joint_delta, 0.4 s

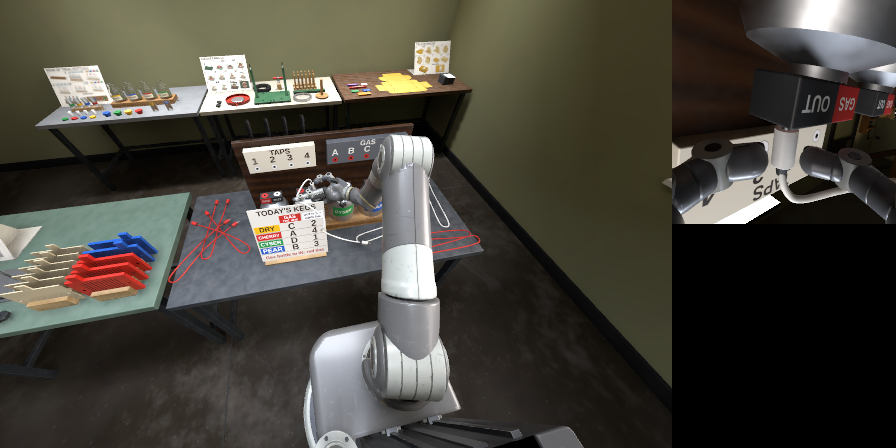R joints 14 55 5 97 -48 -75 -51, 794 98 1007, 66 73 -18, -75 65 -12, 22, tips 0 -24 157, 30 123 158, 0 21 160, -30 126 156. Torso joints 803. Base. Camera 16 141 1667, 62 -12 -77, -19 -98 0

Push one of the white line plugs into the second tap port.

R438438444507398632611499t500500500i500502498m500499500r500507492 B500500500
